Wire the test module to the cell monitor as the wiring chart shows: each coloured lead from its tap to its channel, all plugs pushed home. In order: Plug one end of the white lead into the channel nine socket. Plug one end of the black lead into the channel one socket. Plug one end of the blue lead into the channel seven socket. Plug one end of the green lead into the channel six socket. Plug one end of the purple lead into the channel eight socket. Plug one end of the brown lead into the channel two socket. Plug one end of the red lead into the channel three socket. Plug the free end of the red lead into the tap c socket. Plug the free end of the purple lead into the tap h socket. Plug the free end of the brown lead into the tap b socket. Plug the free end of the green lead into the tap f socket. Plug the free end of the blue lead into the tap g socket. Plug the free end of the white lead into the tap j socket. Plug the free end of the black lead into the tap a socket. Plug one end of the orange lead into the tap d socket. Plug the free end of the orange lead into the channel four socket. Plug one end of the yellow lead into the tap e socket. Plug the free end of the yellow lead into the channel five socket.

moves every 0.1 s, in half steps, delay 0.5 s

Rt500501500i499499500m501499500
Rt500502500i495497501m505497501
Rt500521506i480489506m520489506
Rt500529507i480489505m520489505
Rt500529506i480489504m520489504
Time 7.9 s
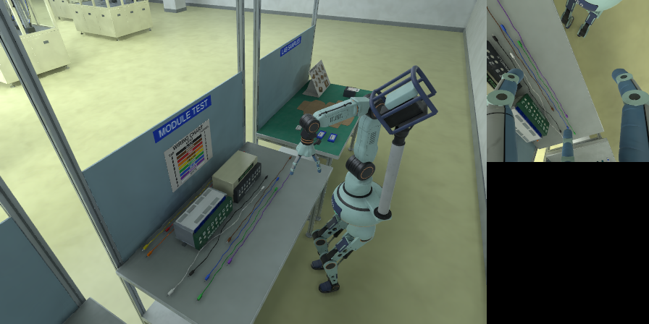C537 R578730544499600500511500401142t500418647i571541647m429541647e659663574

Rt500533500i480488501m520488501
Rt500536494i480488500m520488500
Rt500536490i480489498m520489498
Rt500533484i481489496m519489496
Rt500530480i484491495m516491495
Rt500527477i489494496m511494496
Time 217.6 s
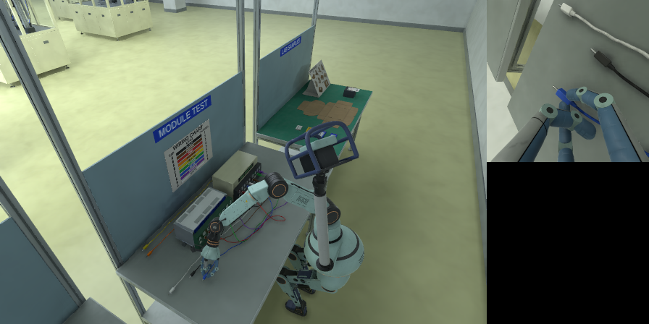C537 R453824453475578443534562571018t500528603i511500643m489500644e539736514

R533484564497538499500
R532488563500538500500
R530490563499538498500
R530494563501538497500
R530496563501538497500
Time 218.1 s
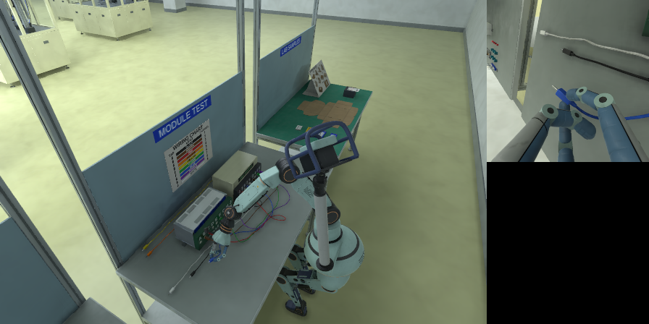C537 R461817471457574448555567549018t500528603i511500643m489500644e553721524

R527500562503538497500
R527502562503538497500
R525500563505538496500
R525500563507538495500
R525504561506538493500
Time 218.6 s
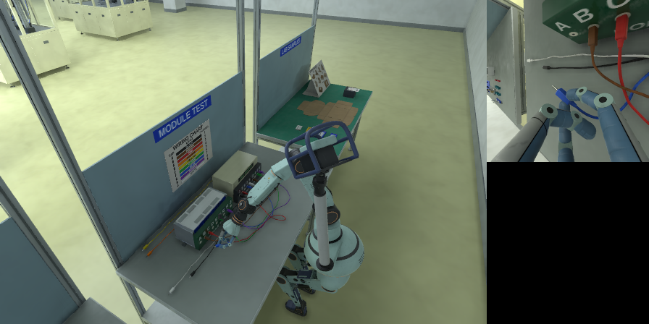C537 R469813489442574465570567526018t500528603i511500643m489500644e567711529

R525504561505538491500
R520502561505536491500
R517500560504536489500
R517502560504538489500
R515502559504538489500
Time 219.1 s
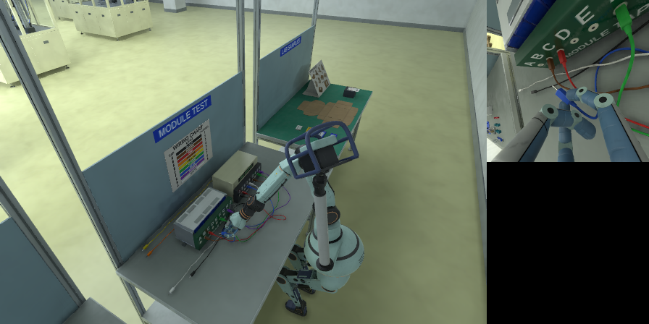C537 R476813507436576489576565501018t500528603i511500643m489500644e576707531

R511502556501538488500
R507506556501534488500
R501518558502524490500
R497528558501514493500
R488532542
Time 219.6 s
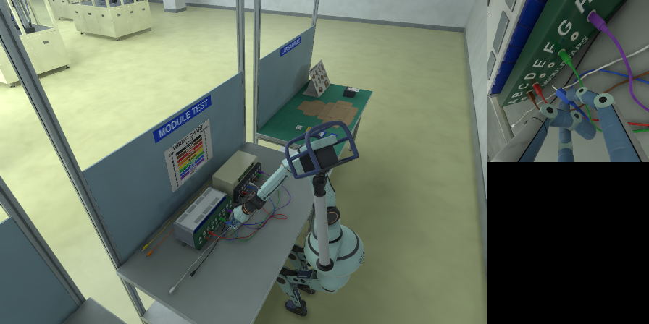C537 R482814524443581513578558475018t500528603i511500643m489500644e580706532

R484530522500502500500
R488520507
hold
hold
hold
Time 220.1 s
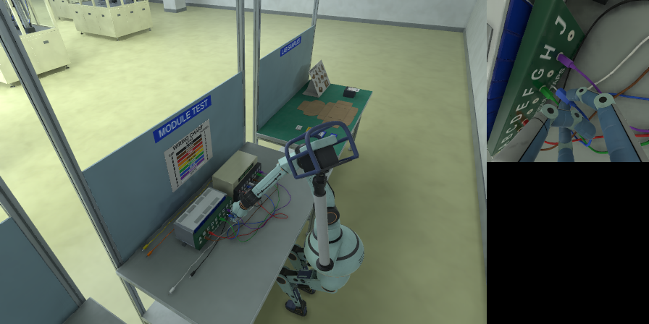C537 R482818540455586525575552458018t500528603i511500643m489500644e576707533

R493498505
R488496507
R488498507499500498500
R492500506
R493500503
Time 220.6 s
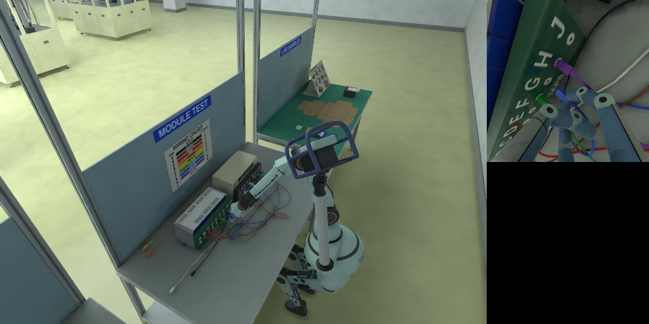C537 R480822542455586525574552458018t500528603i511500643m489500644e571709534

R493500503
R495500502
hold
hold
R493498505
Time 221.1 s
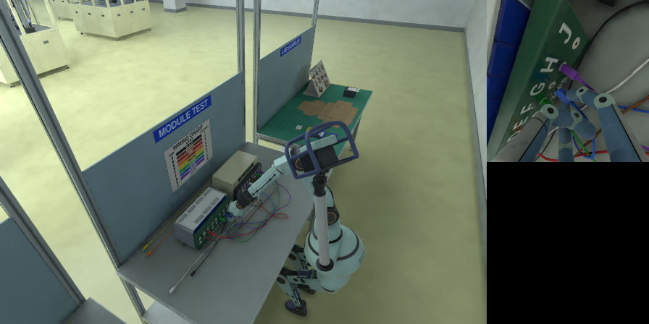C537 R478821543455586525575551458018t500528603i511500643m489500644e570710534

R488498507
R486498508
R486498508
R484498509
R483500512
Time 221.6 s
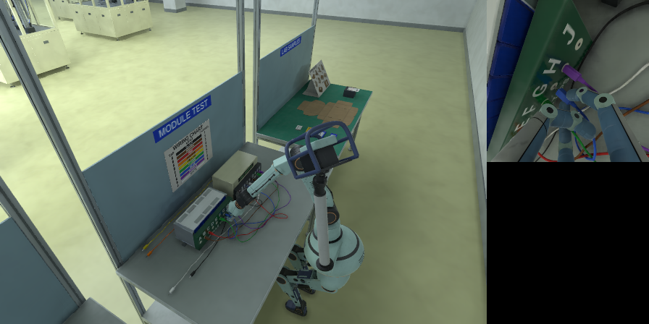C537 R477821544455586524575551458018t500528603i511500643m489500644e569710534

R483500512
R482500510
R486500508
hold
R498504501
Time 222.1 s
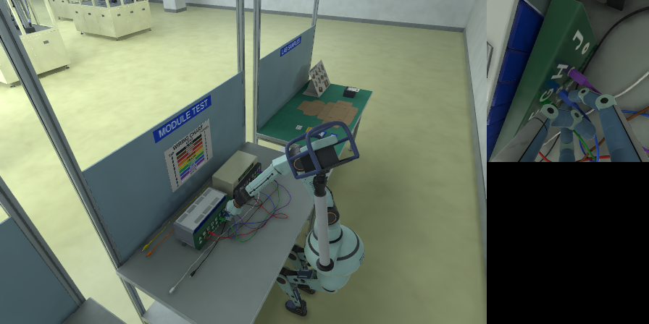C537 R475821545455586524575551458019t500528603i510504644m488505645e568711534

R507506495
hold
R502502499
hold
hold
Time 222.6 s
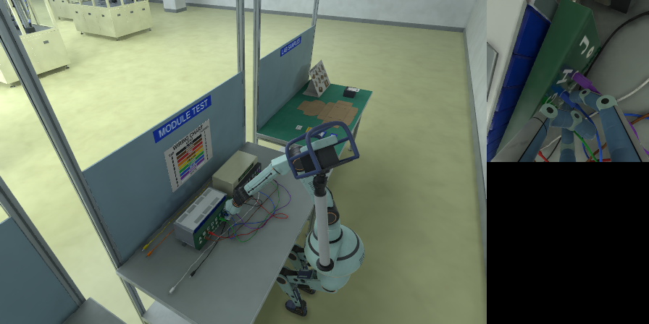C537 R473821546456586524575551458019t500528603i510506644m488506645e567712535

Rt500500497i501502498m499502498
Rt500500498i508505499m492505499
hold
Ri508505499m492505499
Rt500500501i509505499m493504501
Ri510506500m493503502
